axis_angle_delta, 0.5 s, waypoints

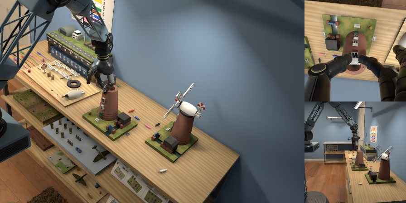R 688 -5 244, 13 -4 -99, -2 100 -4, 13, tips 0 -19 176, 30 94 176, 0 17 178, -30 94 177. Base. Camera -250 -865 1106, 70 41 -58, 60 -78 18

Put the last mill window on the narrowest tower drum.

position: 0.0 -0.4 -0.3; rotation: 1.00 0.03 0.00 6.1; gripper: 0.0; thumb: 0.0 0.9 -0.3; index: 0.0 0.0 0.0; middle: 0.0 -1.4 -0.5; ring: 0.0 0.0 0.0
base: 0.0 0.0 0.0
